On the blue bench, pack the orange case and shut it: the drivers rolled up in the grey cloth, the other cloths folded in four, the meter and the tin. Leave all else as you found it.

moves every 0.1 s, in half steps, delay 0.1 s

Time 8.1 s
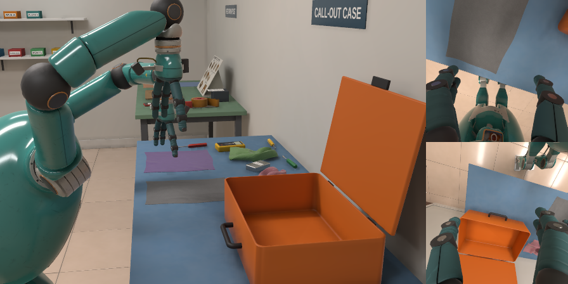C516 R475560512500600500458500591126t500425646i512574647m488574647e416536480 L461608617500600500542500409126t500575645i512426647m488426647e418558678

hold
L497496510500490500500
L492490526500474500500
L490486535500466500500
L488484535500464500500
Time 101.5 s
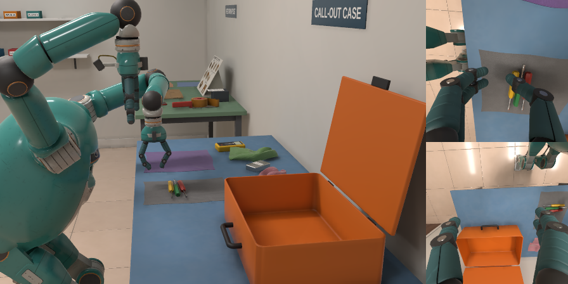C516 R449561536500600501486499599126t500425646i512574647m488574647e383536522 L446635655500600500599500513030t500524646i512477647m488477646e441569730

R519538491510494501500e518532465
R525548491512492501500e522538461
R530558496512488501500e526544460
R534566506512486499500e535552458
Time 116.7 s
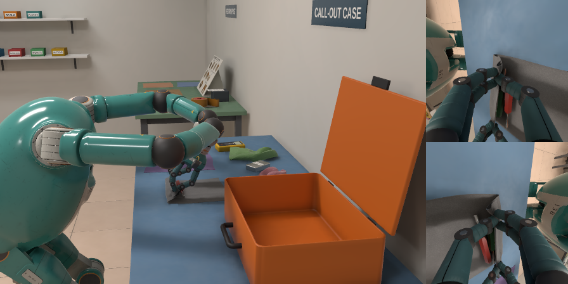C516 R467644621446584493417446489000t500494646i512503647m488504646e468593557 L463644657446584493583554511000t500505645i512494646m488494647e449589720

hold
hold
hold
hold
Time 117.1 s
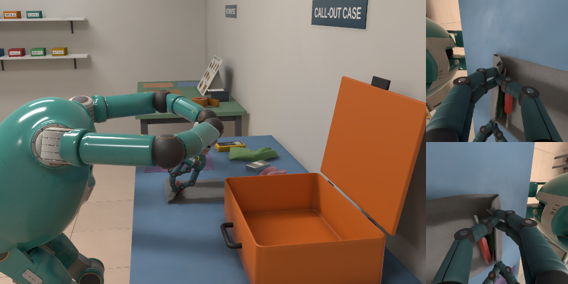C516 R467644621446584493417446489000t500494646i512503647m488504646e468593557 L463644657446584493583554511000t500505645i512494646m488494647e449589720

hold
hold
hold
hold
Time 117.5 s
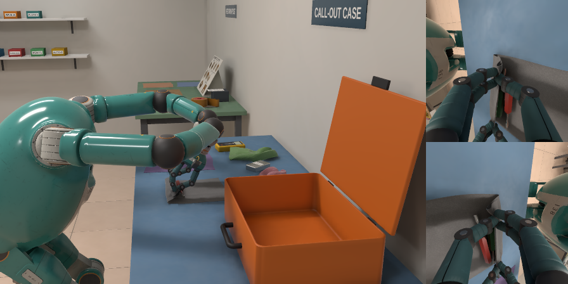C516 R467644621446584493417446489000t500494646i512503647m488504646e468593557 L463644657446584493583554511000t500505645i512494646m488494647e449589720

hold
hold
hold
hold
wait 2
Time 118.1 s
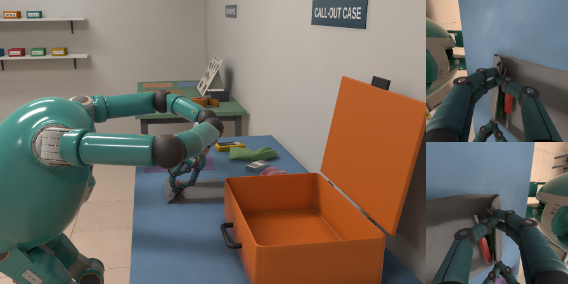C516 R467644621446584493417446489000t500494646i512503647m488504646e468593557 L463644657446584493583554511000t500505645i512494646m488494647e449589720

hold
hold
hold
hold
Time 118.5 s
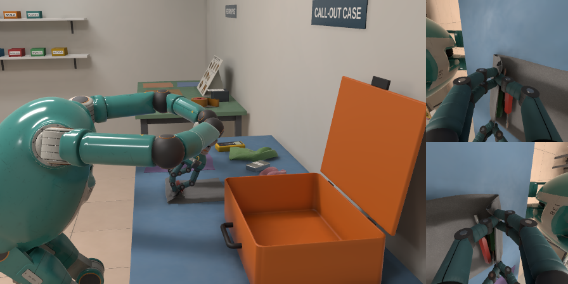C516 R467644621446584493417446489000t500494646i512503647m488504646e468593557 L463644657446584493583554511000t500505645i512494646m488494647e449589720

hold
hold
hold
hold
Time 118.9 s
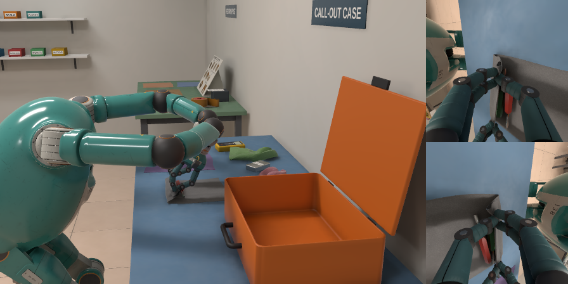C516 R467644621446584493417446489000t500494646i512503647m488504646e468593557 L463644657446584493583554511000t500505645i512494646m488494647e449589720

hold
hold
hold
hold
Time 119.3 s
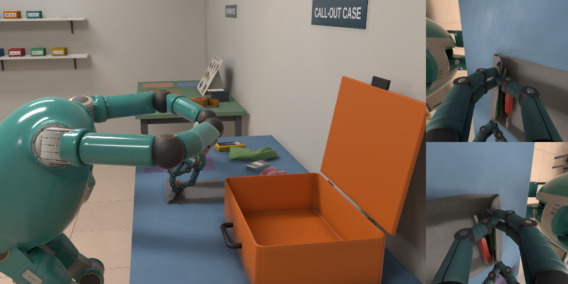C516 R467644621446584493417446489000t500494646i512503647m488504646e468593557 L463644657446584493583554511000t500505645i512494646m488494647e449589720

hold
hold
hold
hold
